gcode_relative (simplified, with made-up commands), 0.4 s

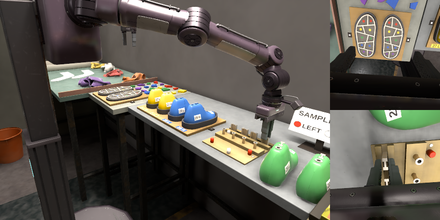R 555 -546 52, 0 0 -100, -100 -1 0, 13. L 482 357 329, 0 0 -100, 0 -100 0, 110. Base. Camera -178 -926 430, 55 76 -35, 81 -59 0

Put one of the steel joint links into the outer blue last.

T1 G91 G1 X-0.3 Y0.2 Z5.6 A0.0 B0.0 C0.0 S0.0
